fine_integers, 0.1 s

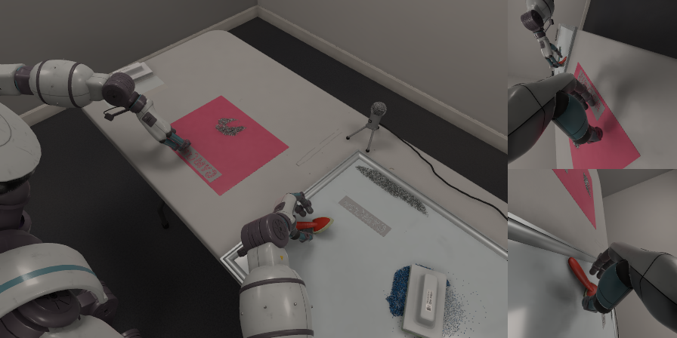R 715 -272 45, 53 -35 -78, 63 77 8, 56, tips 21 20 153, 30 96 155, 6 96 154. L 648 272 28, 58 2 -82, 9 99 8, 55, tips 21 -20 153, 29 -95 154, 6 -96 154. Camera 250 -605 967, 41 48 -77, 75 -67 -2
71471,-27215,4456,8643,23131,-1987,5583,2114,1986,15317,2980,9574,15478,584,9645,15443,64767,27160,2796,1453,25254,691,5517,2111,-1983,15331,2943,-9460,15434,593,-9621,15442

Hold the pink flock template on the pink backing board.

71750,-27278,3057,8633,23128,-1974,5113,2114,2386,15317,2980,9174,15478,584,9345,15443,64826,27233,2218,1493,25287,873,5721,2107,-1976,15332,3143,-9960,15534,592,-9616,15446
